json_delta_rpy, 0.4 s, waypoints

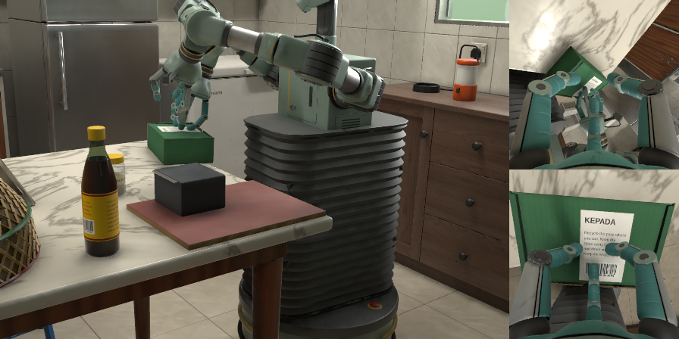R 463 -72 87, 35 -4 -93, -55 -81 -18, 33, tips 0 -27 146, 23 14 147, -17 9 143. L 569 81 193, 11 -60 -79, 92 -23 31, 45, tips 0 30 147, 26 -16 147, -26 -15 147. Base. Camera 1167 1528 453, -49 -83 -27, -86 50 2

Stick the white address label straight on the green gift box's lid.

{"right": {"position": {"x": 0.7, "y": -3.2, "z": -11.3}, "rotation": {"roll": -0.4, "pitch": 0.3, "yaw": -0.2}, "grip": 0.43, "thumb": {"thumb_x": 0.0, "thumb_y": -0.1, "thumb_z": 0.0}, "index": {"index_x": 0.2, "index_y": 0.2, "index_z": 0.1}, "middle": {"middle_x": -33.9, "middle_y": 23.7, "middle_z": 7.2}}, "left": {"position": {"x": 1.0, "y": -0.3, "z": -0.6}, "index": {"index_x": -0.1, "index_y": 0.0, "index_z": 0.1}, "middle": {"middle_x": 0.0, "middle_y": 0.1, "middle_z": 0.1}}, "base": {"forward": -0.1, "left": 0.0, "turn_left": 0.0}}
